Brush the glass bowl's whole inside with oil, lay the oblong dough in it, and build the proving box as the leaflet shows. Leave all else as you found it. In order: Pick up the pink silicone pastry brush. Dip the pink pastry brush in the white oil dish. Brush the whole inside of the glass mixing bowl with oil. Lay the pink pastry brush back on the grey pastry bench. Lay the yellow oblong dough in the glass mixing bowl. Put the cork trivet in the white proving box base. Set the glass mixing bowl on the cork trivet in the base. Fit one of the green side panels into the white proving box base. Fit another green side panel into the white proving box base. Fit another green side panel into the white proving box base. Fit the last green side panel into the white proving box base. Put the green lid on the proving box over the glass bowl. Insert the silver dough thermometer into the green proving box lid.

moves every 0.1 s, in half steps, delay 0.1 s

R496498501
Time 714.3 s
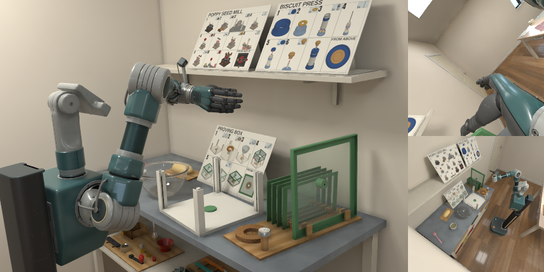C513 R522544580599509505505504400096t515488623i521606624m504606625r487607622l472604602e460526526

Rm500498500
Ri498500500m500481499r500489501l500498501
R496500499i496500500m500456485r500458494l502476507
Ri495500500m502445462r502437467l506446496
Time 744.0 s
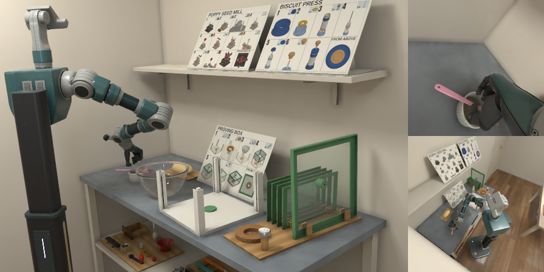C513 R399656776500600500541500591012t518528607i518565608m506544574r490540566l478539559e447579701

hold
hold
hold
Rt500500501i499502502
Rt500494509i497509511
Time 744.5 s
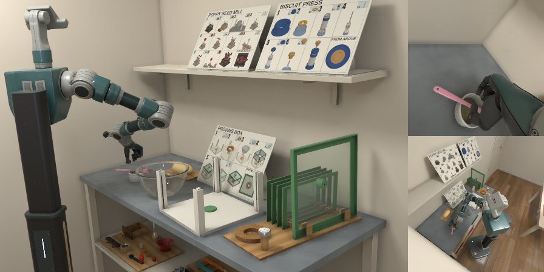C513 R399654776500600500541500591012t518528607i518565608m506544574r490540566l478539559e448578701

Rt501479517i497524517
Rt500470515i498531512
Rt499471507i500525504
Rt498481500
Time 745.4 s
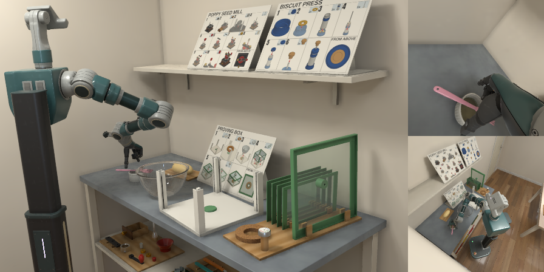C513 R399654776500600500541500591072t515488623i515606624m506544574r490540566l478539559e447578701

R488498504493492497500t500511502i500489502e498496516
R481498509487486494500t500513501i500489501
R474498512482482491500t500511500i500488500
R468500515478478489500t500509499i500489499
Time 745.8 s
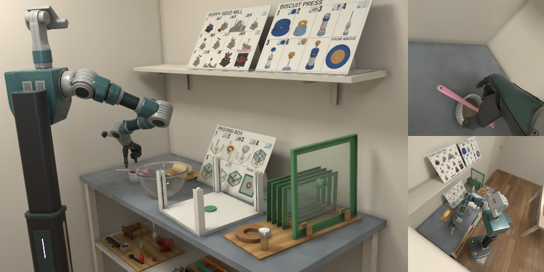C513 R397653777503600494534505594054t515500625i516594626m506544574r490540566l478539559e447578704

R466500513476474489500t500511500i500488500
R464500516474472490500t500512500i500488500
R464498516474472490500t500512500i500487500
R464498514474474490500t500510500i500488500
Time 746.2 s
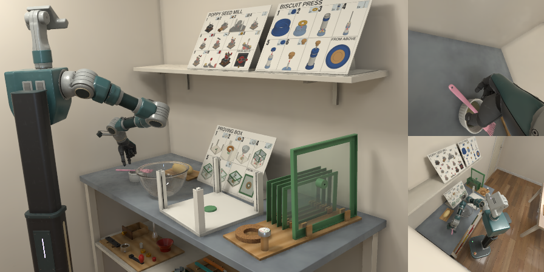C513 R391654780513597478518520596033t515513625i516578625m506544574r490540566l478539559e442580714

R464500514476472489500t500509500i500495500
R465500511476472489500t500508500i500496500
R465502511476472489500t500501499i500496499
R467502511476472489500t500504499i500491499m500500497r500500497l501500498
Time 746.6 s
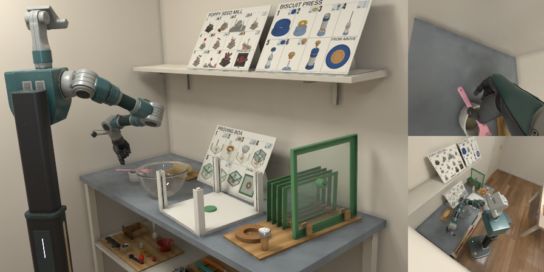C513 R385654783526590464501537593017t515524625i516569625m506544574r490540566l478539559e435581725

R467502509476470491500t499500500i500501500m500500501r500500501l501500500
R467502507476470491500t500505500i500499500m500500499r500499500
R469502507478470491500t500500501i499503501m500500502r500500502e460496546
R469504507478470491500t500501500i499498500m500500501e460494544
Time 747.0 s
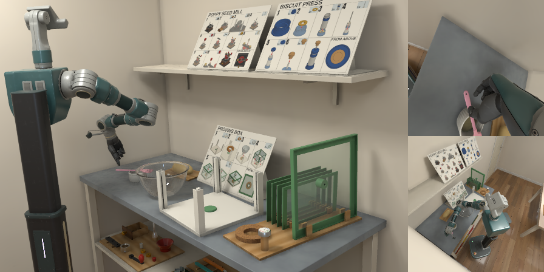C513 R379654785539581456485553584013t515527624i516566625m506544573r490540566l479539559e427582734

R471504506478470491500t500499500i499501500m500500501
R473506506476472491500
R475506506476472491500i500501500
R474508504479470493500
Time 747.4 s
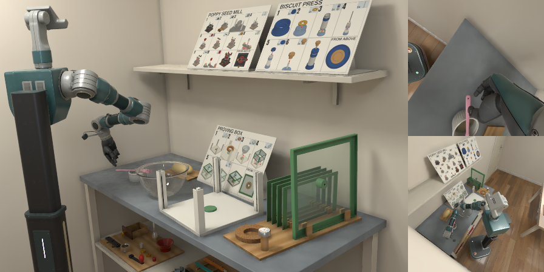C513 R374655786554571454472567569014t515526624i515567625m506544574r490540566l479539559e419581743

R476508504479470493500
R480510503478470491500
R480510501476470491500
R480510501476470491500
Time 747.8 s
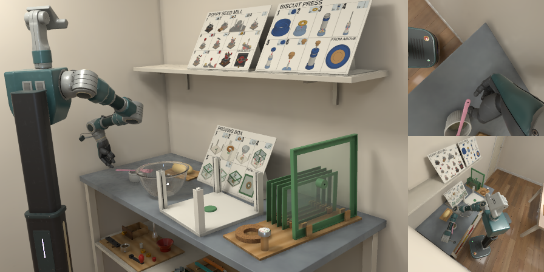C513 R370657787567560456463578550014t515526624i515567625m506544574r490540566l479539559e409582749

R482510501476470491500
R484512500479472493500
R486512498479472493500
R495514497483476494500
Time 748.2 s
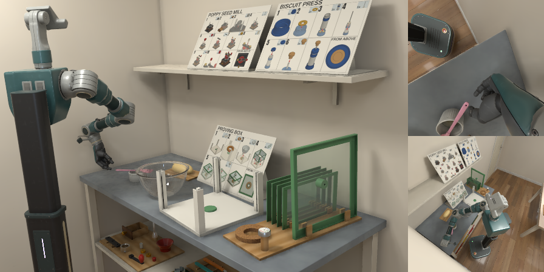C513 R367659788579549462459587528014t515526624i515567625m506544574r490540566l479539559e399583753

R505516493487482496500
R515518490493490497500
R519516489
R515510492
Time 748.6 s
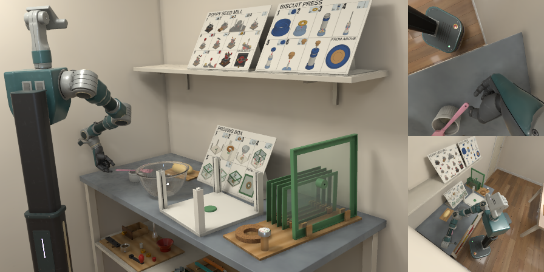C513 R369662787584543467459590516014t515526624i515567625m506544574r490540566l479539559e394584754

hold
hold
hold
hold
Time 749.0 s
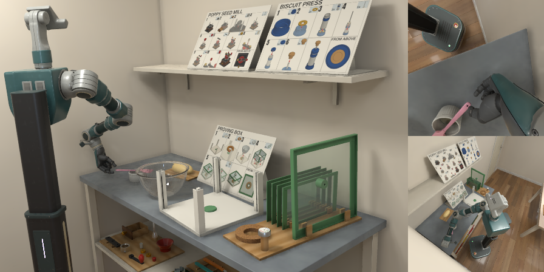C513 R371663787584544467459590516014t515526624i515567625m506544574r490540566l479539559e396585753

R511502492
R522504487
R530506483
R530502485
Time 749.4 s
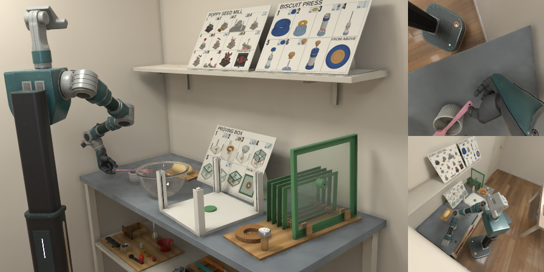C513 R374663785584544468459590516014t515526624i515567625m506544574r490540566l479539559e398585752

R528500488
R523498489
R513500492e512492500
hold
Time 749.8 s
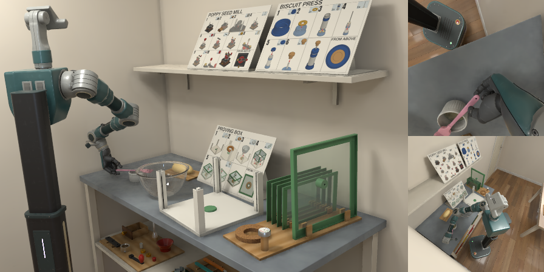C513 R380664783584544467459590516014t515526624i515567625m506544574r490540566l479539559e404584750

hold
hold
R498498498t500503500i500498500
Rt500505500i500496500
Ri500496500
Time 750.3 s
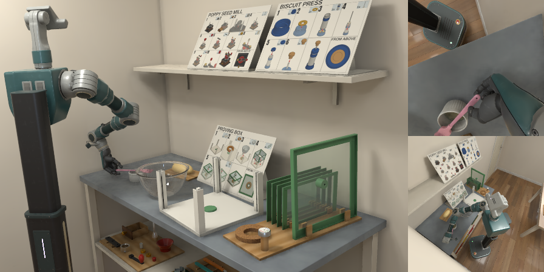C513 R380664783584544467459590516014t515527624i515567625m506544574r490540566l479539559e404584750

Rt500504500i500495500
Rt500504500i500495500
Rt500504500i501495500
Rt500504500i501495500
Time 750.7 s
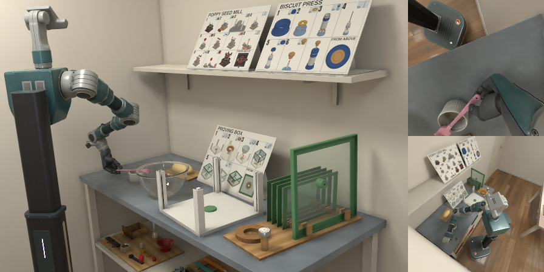C513 R380664783584544467459590516005t515532624i515561625m506544574r490540566l479539559e404583750

Rt500504500i501495500
Rt500504500i500495500
Rt500499500
Rt500504498i500496498m500500499r500500499
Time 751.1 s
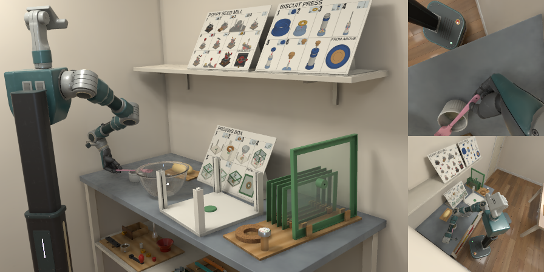C513 R380664783584544467459590516000t515535625i516556626m506544574r490540566l479539559e404583750

Rt501510497i501492497m500500497r500500497l500500498
Rt501512496i501492497
Rm500500497r500500497l501500497
Rm500500497r500500497
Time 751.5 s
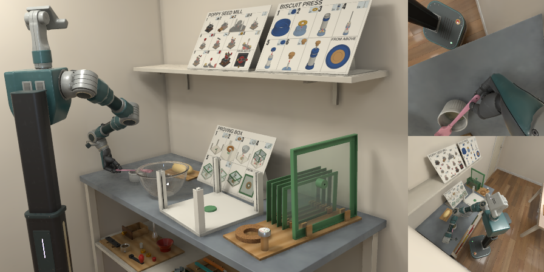C513 R380664783584544467460590516000t515536624i516555625m506544572r490540564l479539558e404583750

Rt501510497m500500497r500500497l501500498
Rm500500497r500500497l500500498
R498498498t502511496i502490496m500500497r500500497l500500498
R502486498t502512496i502489496m500500497l500500498
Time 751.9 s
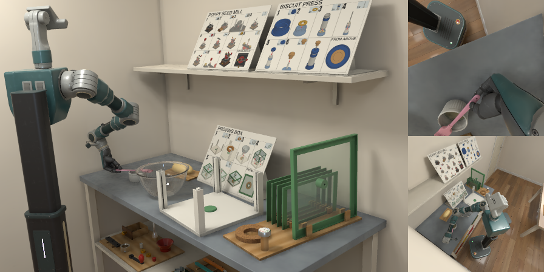C513 R380664783584543467460590516000t515537624i516554625m506544568r490540561l479539555e404584750

R505472495m500500497r500501497l500501498
R509456495t501512496m500500497l500501498
R511446492
R509438495t501513496m500501498r499501499l500501499
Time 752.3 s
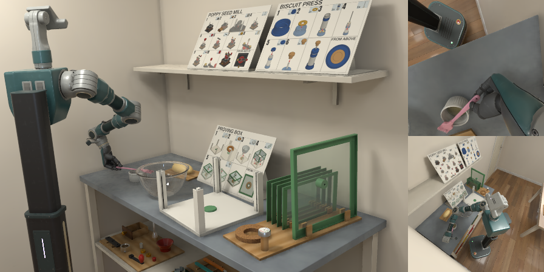C513 R381659782584544468459590516000t515537624i517553625m507544565r491541557l479540552e407581750

R507436493
R505436495
R502440498r500502499
R498452498
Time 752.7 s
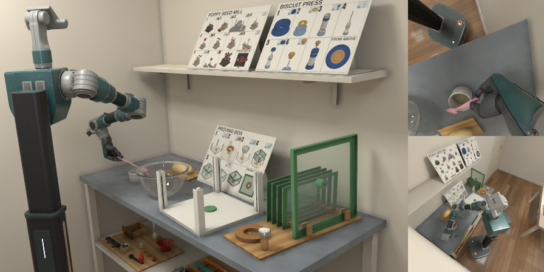C513 R383646782584544468459590516000t515537624i517553625m507545563r490541557l478541551e414576750

R498466498
R500482498
R498492498
hold
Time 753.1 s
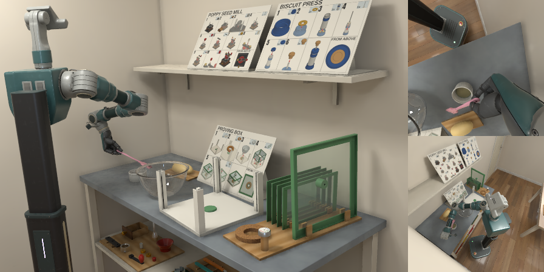C513 R383639782584544468459590516000t515537624i517553625m507545563r490543556l478541551e416573750

hold
hold
R496488503504504501500
R495476507509508503500
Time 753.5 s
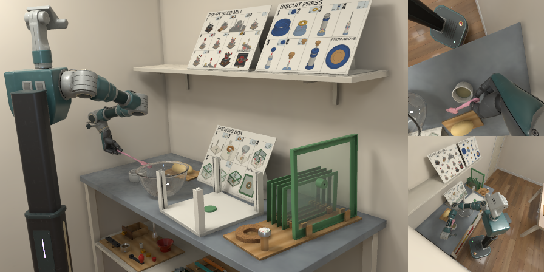C513 R383638782584544467459590516000t515537624i517553625m507545563r490543556l478541551e416573750

R494458515515512506500
R493446519520516509500
R492432526526522510500t503513496e526464498
R490426528528524512500
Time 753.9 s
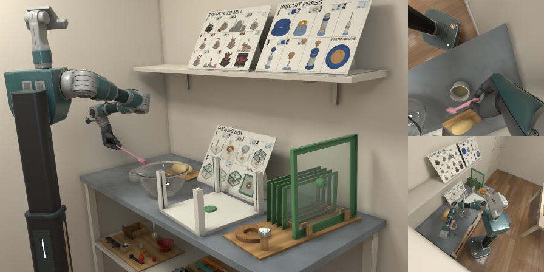C513 R382631785579551465457586528000t515537624i517553625m507545563r490543556l478541551e419570750

R488422528530524512500
R488422528530524514500
R489420532530524514500
R489422532528524514500
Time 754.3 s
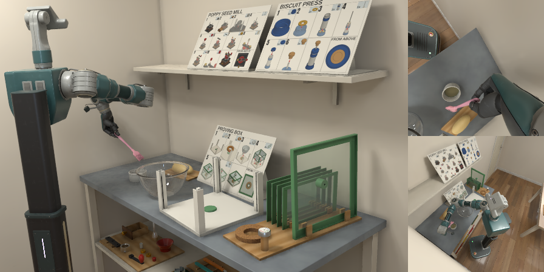C513 R380616791568565465457573553000t516537624i517553625m507545563r490543556l478541551e424563749

R489422534528524512500
R489424534528522512500
R491430532528520512500
R492440526524518511500
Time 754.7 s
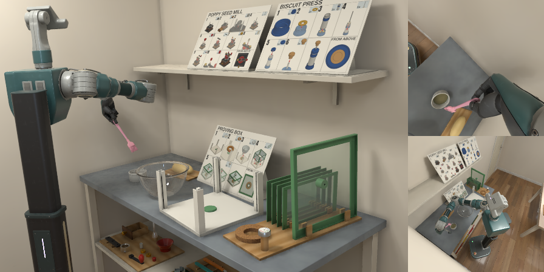C513 R377601799555578470461556573000t516537624i517553625m507545563r490543556l478541551e426557749

R493454519517514508500
R494470513511508504500
R495486505507504503500
hold
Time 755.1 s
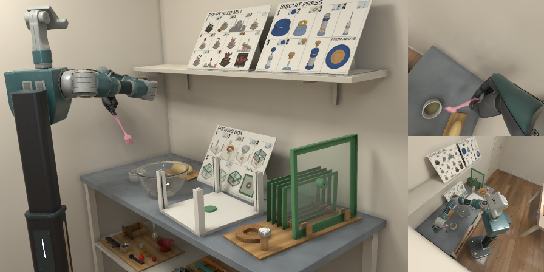C513 R376591804547585475466543584000t516537624i517553625m507545563r490543556l478541551e427555749

R497498496
hold
B499500499
B492499495
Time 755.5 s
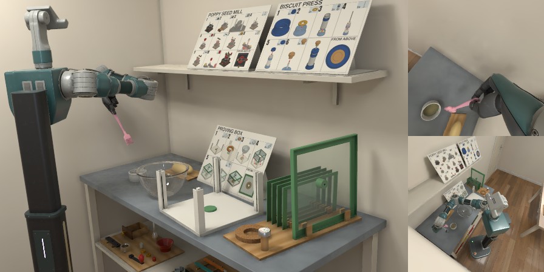C513 R376591804547585476467542584000t516537624i517553625m507545563r490543556l478541551e427554749

B480498486
B465497475
B452496465
B442495459
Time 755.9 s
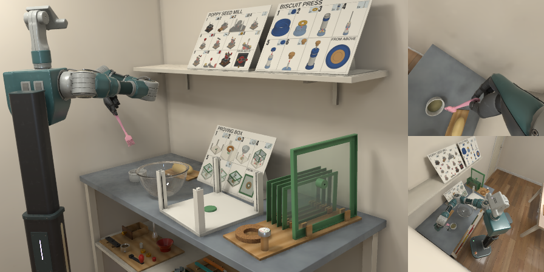C513 R380591796546585474470542585000t516537624i517553625m507545563r490543556l478541551e430554738

B437495456
B437496456
B440496458
B447497462
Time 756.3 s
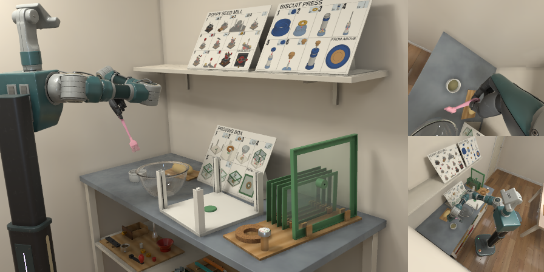C513 R394590762542585469480542589000t516537624i517553625m507545563r490543556l478541551e435554700

B457497469
B470498478
B484498488
hold
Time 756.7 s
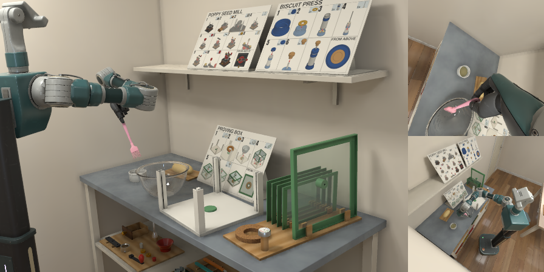C513 R400590737539585466489542590000t516537624i517553625m507545563r490543556l478541551e435554672

hold
hold
hold
hold
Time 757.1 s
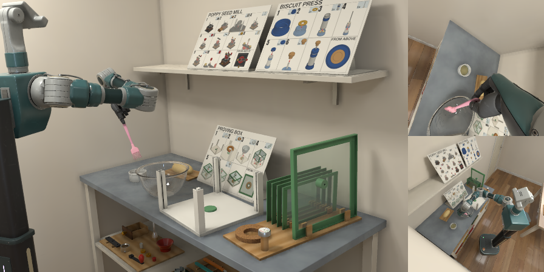C513 R401591737539585465489542590000t516537624i517553625m507545563r490543556l478541551e436555670

hold
hold
Rt502514495i501492497
hold
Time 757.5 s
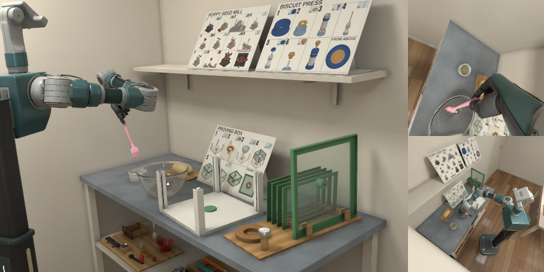C513 R401591736539585465489542590000t516537624i517553625m507545563r490543556l478541551e436554670

hold
R496500501504502501500
R497500505510506502500
R499504508517510504500
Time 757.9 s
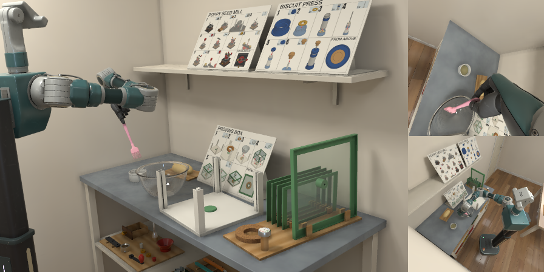C513 R400591737539586466490541591000t516538624i516553625m507545563r490543556l478541551e436555670

R500506512523514505500
R498506516529516506500
R497506521533518507500
R497510521534520509500
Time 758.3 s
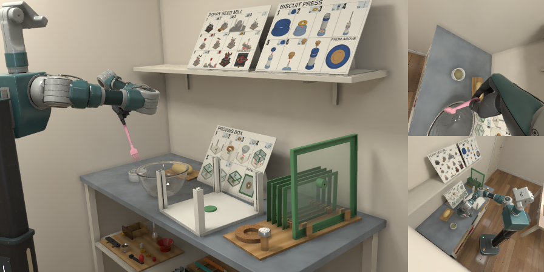C513 R401592740533591476497526596000t516538624i516553625m507545563r490543556l478541551e438557666

R497510519534520509500
R497510519534518509500
R495510519536518509500
R497512519536518509500
